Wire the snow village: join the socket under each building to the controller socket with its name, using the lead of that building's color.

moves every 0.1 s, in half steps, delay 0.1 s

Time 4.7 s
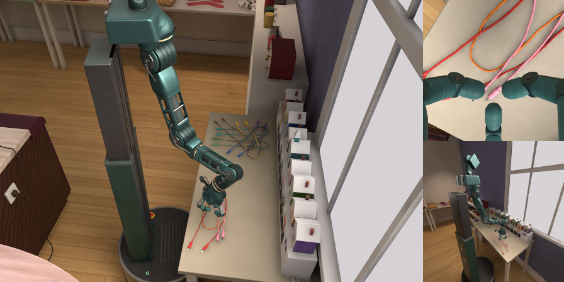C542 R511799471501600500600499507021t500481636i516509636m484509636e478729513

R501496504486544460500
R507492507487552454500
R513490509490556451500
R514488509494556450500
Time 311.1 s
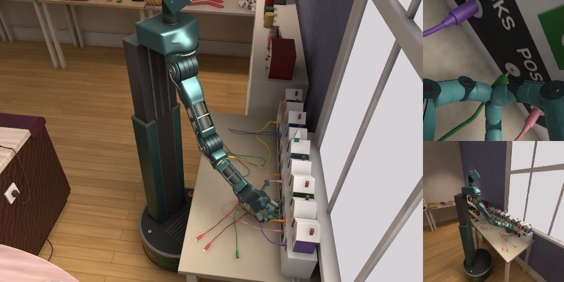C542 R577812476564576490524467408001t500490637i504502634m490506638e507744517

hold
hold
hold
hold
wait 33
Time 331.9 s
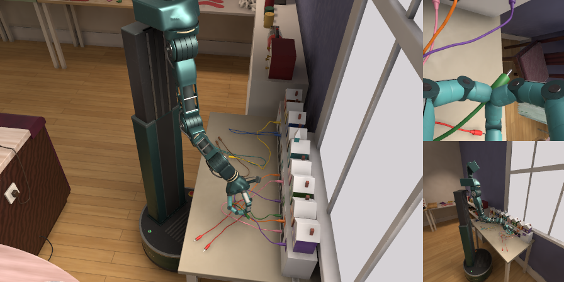C542 R544783459534567434445457428001t500489637i505503634m491505637e485735541

R563520604496422507500i491495493m514492489
R574532585502422508500
R584538564510426508500
R585532535516436506500
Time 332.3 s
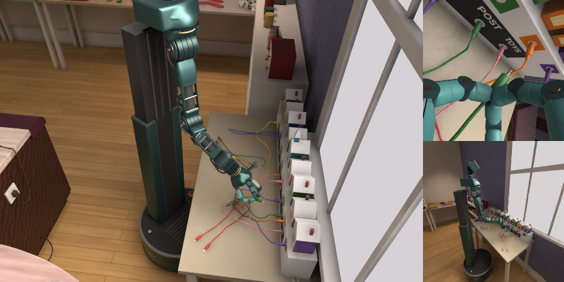C542 R560789481563569463498454411001t500489637i505503634m491505637e488735541

R576522514518448506500
R556512501518464506500
R537506499516478506500
R518500498509490504500t500509493i492495494m512493490
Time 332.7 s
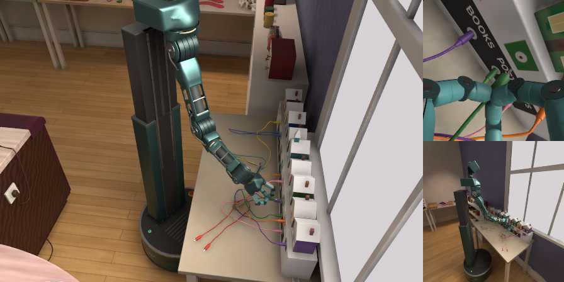C542 R573792483567574490525465410001t500489637i505503634m491505637e501728525

Rt500508495i494496496m510494492
hold
R498500500
hold
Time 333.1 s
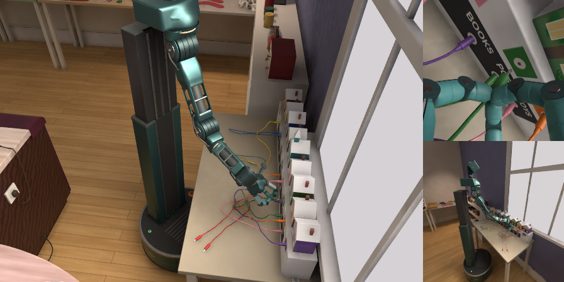C542 R574792483566575492527467410001t500489637i505503634m491505637e502727523

hold
R500500498
R500502498
hold
hold
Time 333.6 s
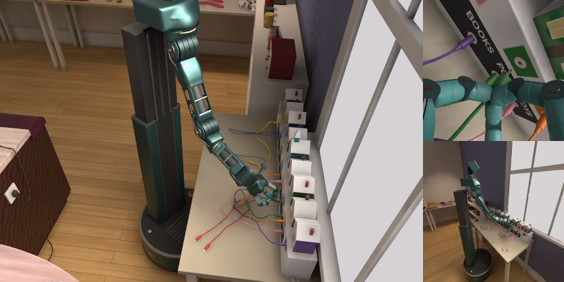C542 R574793483566575492527467410001t500489637i505503634m491505637e502727523

hold
R510498500499504496500
R518496500499508494500
R518498500
R514500499
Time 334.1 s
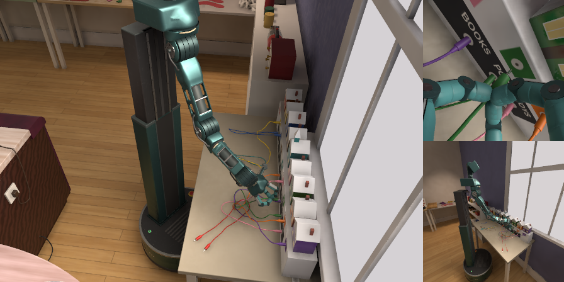C542 R575792483568573490524466409001t500489637i505503634m491505637e502727524

R511502495
R509504496
R506504499
R506500499
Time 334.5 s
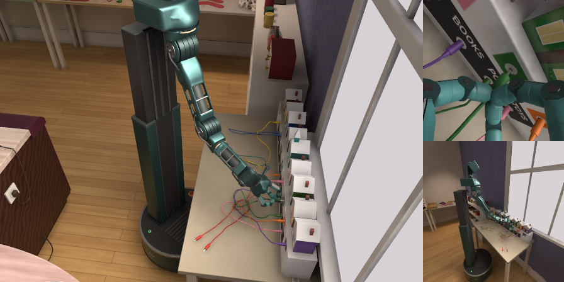C542 R578793482568573489523465409001t500489637i505503634m491505637e504726522

R508496498
R508496500
R508498500t500509494i492496495m512493491
Rt500510493i491495494m513492490
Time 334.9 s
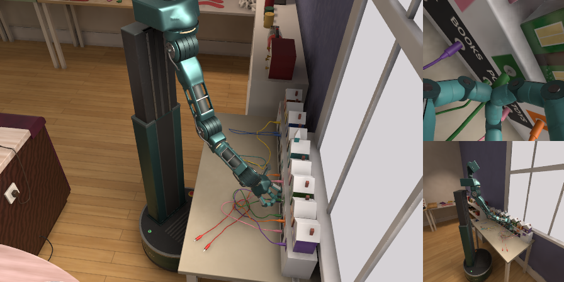C542 R579792482568573489523466409001t500489637i505503634m491505637e505725522

Rt500511492i490494492m514492488
hold
Rm515492488
hold
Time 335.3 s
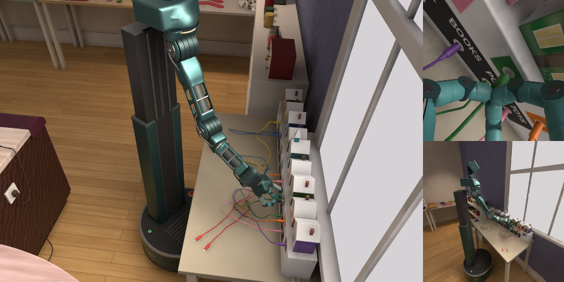C542 R579792482568573489523466409001t500489637i504503634m491505637e505725522

Rt500508494i493496495m511494491
hold
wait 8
R504500499501498494500t500510493i492495494m513493490
R508500498499496488500t500511492i490494492m514492488
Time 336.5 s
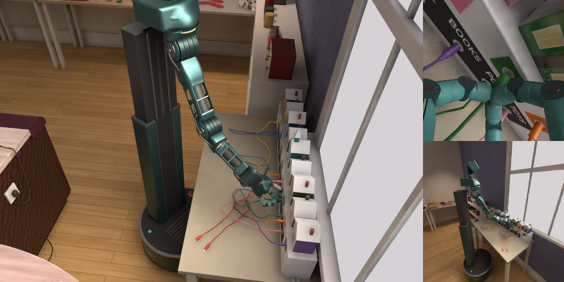C542 R580793482569572490523465409001t500489637i504503634m491505638e505725522

R512498497498496484500t500512491i489494491m516491487
R516498498496496484500t500514490i487493489m517490485
R524496496497496488500t500515488i486492487m519489482
R530492497i485491487m520489482
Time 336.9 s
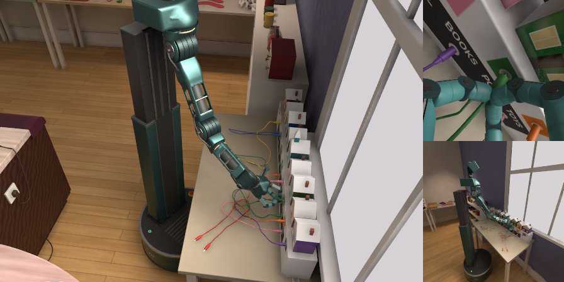C542 R580792482575566491522462410001t500489637i504502634m490506638e504725521

R536490495
R538490495
R537490493
R535492493
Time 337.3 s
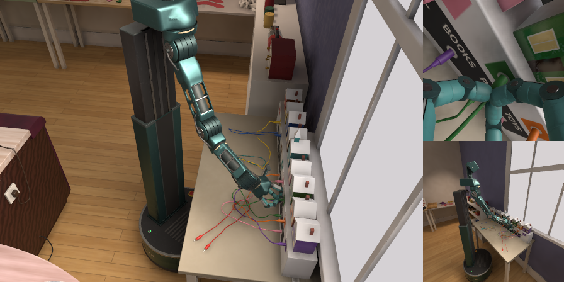C542 R581792482575566491522463410001t500489637i504502634m490506637e506724520

R517496496
R502500500
R498500500
hold
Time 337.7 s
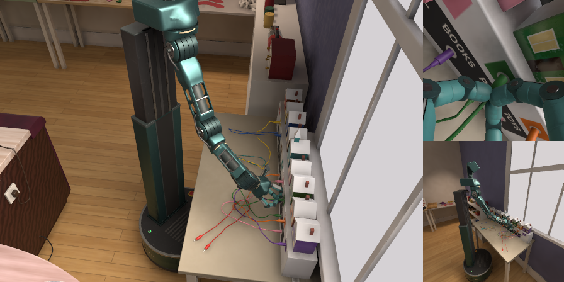C542 R581793482576565491522462410001t500489637i504502634m490506638e504725521

R500500500
R500500500
R500500500t500515488i487492488m519489483
R500500500t500512491i490494492m516491487
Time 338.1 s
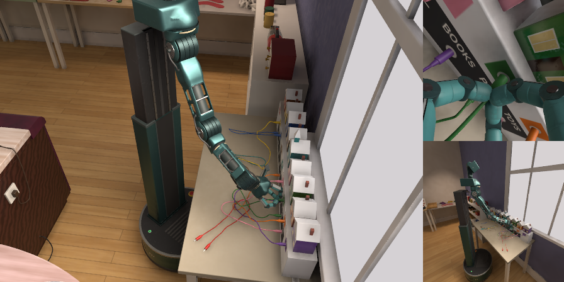C542 R581792482576564491522461410001t500489638i504502634m490506638e504725521

hold
Rt500510492i492495493m514492488
R498500500t500503495i500500497m506497493
Rt500495498i509505501m497502497
R496500501t500492500i512507503m493504499
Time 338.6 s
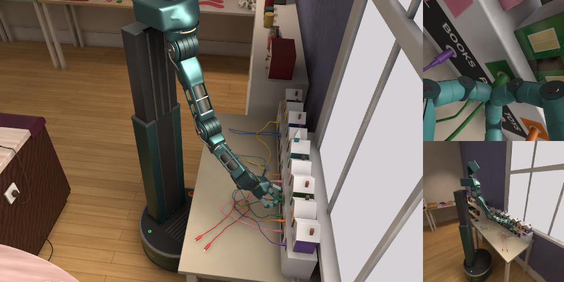C542 R581792482576564491522461410001t500489637i504502634m491505638e504725521

R496496501t500491501i511506503m492505500
R494490501t500495501m494503501
R492482502m498501500
R484472502
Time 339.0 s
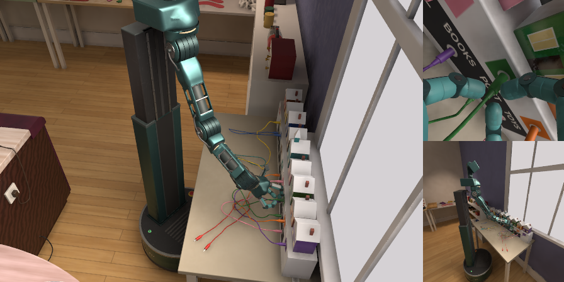C542 R580791482576564491522462410021t500481637i516509636m483510636e503726522

R474466504491498496500t500501500
R463464507475494490500
R445464518456486488500
R429460530444478489500
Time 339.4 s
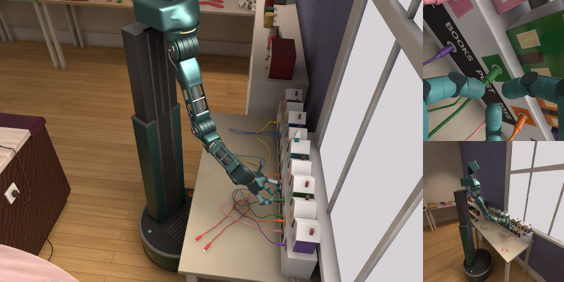C542 R576785483578562487522454414021t500481637i516509636m483510636e497730528

R426466549439468494500
R434482576441456502500
R448494597448448507500
R461500610455442511500
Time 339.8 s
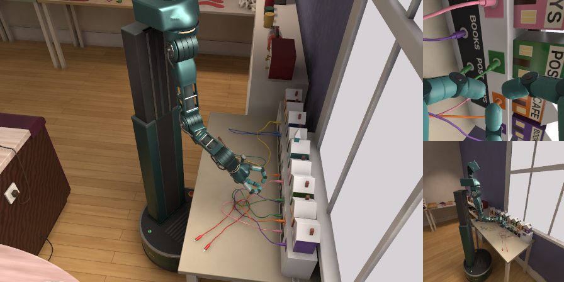C542 R561779492584552483536424445021t500481637i516509636m483510636e483736548

R471502610460438512500
R480502604462436513500
R485506598466436512500
R490510593468434514500
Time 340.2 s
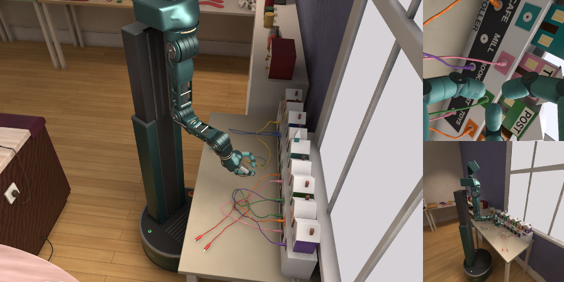C542 R555779515582557502557418490021t500481637i516509636m483510636e473737561

R493516588471432515500
R496520585473430515500
R497522581477430514500
R498524577477432514500
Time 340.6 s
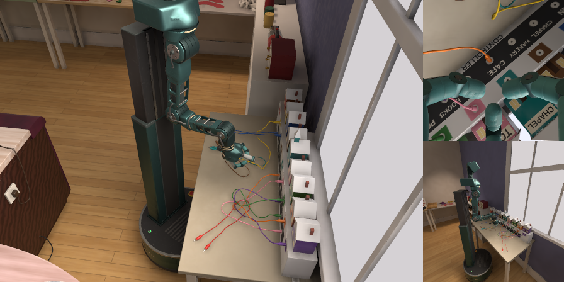C542 R553782534569568526558427535021t500481637i516509636m483510636e468736562

R497524573477432514500
R495526571477432514500
R492530568477430516500
R493534564478430518500
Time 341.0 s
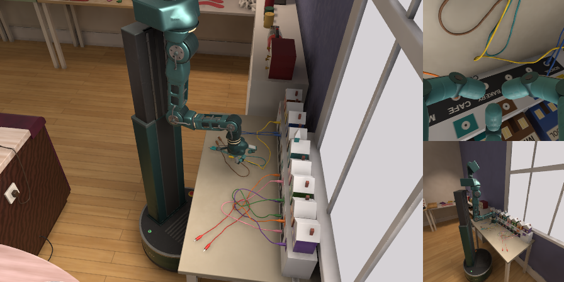C542 R551788550545579541539441571021t500481637i516509636m483510636e469737559

R492540560478432520500
R493544557479434522500
R493548555478434526500
R493550553477436530500
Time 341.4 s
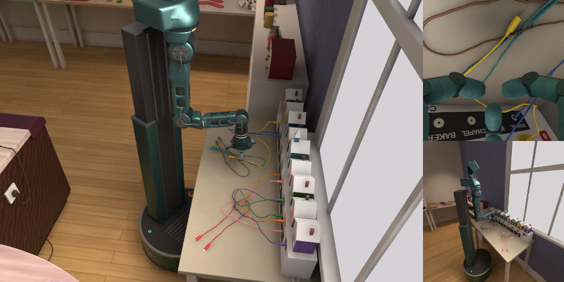C542 R548796563512590542505458590021t500481637i516509636m483510636e477737556

R492550549478442534500
R494546543479448538500
R497536532480460538500
R498522519484474537500
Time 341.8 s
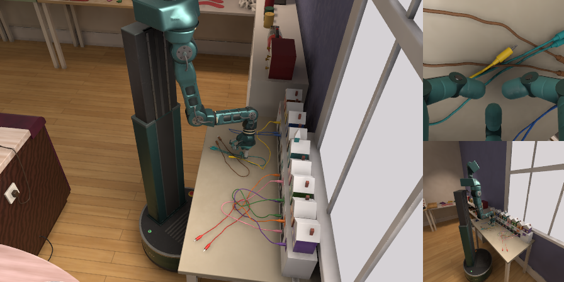C542 R546806572475594524475470592021t500481637i516509636m483510636e493736560

R500514510488486534500
R502510508488490534500
R499508506490494525500
R499502502495496514500
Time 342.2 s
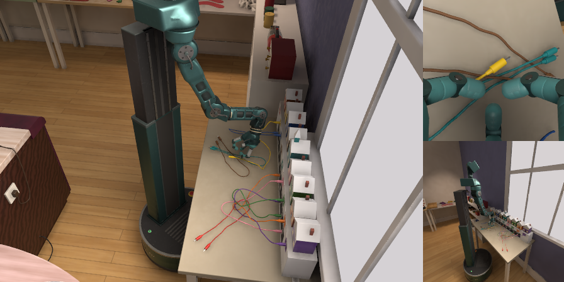C542 R545810575449586509469472591021t500481637i516509636m483510636e511730567

hold
R498500499
hold
R492506500500504500500
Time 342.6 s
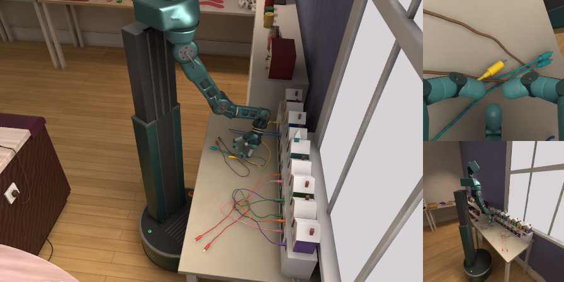C542 R545810575444583506469472591021t500481637i516509636m483510636e516727569

R478514501500508500500
R465526500500510500500
R459536500500512500500
R465538500
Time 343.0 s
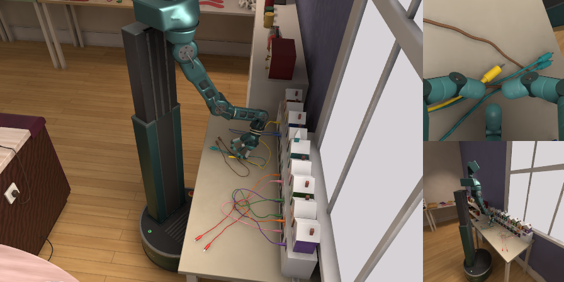C542 R541813576444583509473472592021t500481637i516509636m483510636e513728568

R475538500500504500500
R490530502
R499522502
R500514500
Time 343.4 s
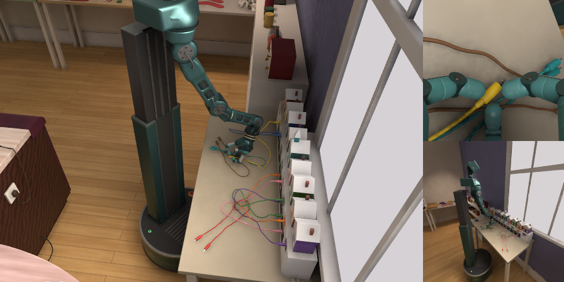C542 R536820576445583511477472593021t500481637i516509636m483510636e514728568

hold
Rm498501503
Rm497502503
Rm496502504
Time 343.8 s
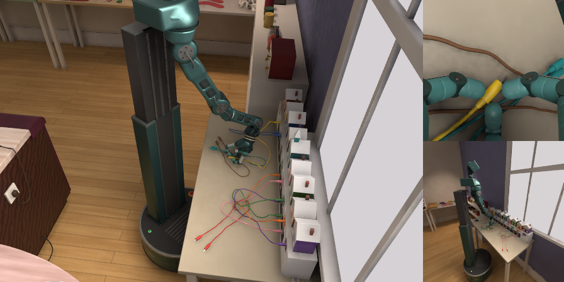C542 R536822576445583511476472593019t500481637i516509636m486508634e515727569

hold
Rm495503504
R502504500500496500500t500505499i496498500m502499502
R504506499500486500500
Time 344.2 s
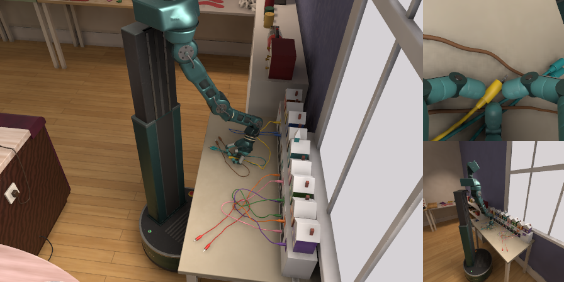C542 R536822576445583511476472593019t500481637i516509636m486508635e515727569

R504506499498482500500t500505500i496498500m502499502
R501506498t500500499i496497500m498501502
R500508498i496498500
Ri496497500
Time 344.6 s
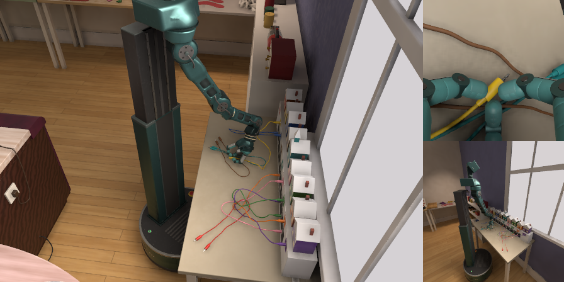C542 R537822576444583506468472591012t500484638i512507637m489507635e517726571

Rt500502499i499499499m499500501
R500506498t500504498i495497497m502499499
R500502498
R500494498t500505497m503498499
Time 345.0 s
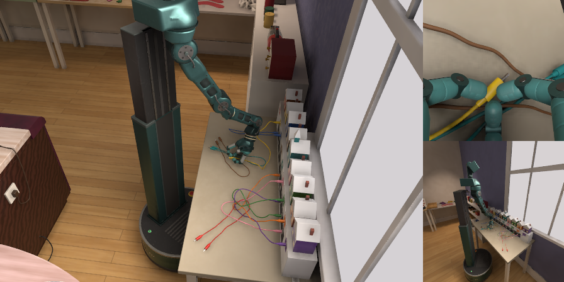C542 R537822576445583506468472591011t500483637i511506636m489506634e517726571

R500484498i496498498
R500470498t500506497i497498498m505497498
R498470499t500507497i497498498m506496497
R498482499t500506497i499499499m505497497
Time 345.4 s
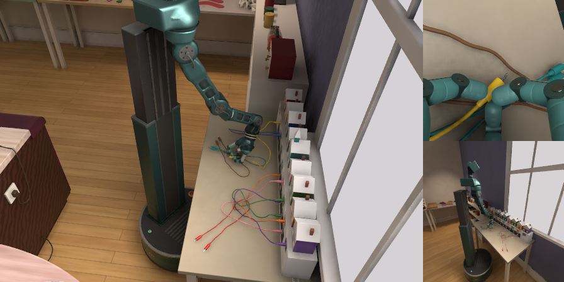C542 R537819576444583506468472591008t500484637i506503633m488507636e513729569

Rt500505497
Rt500504497i502501502m503498498
hold
hold
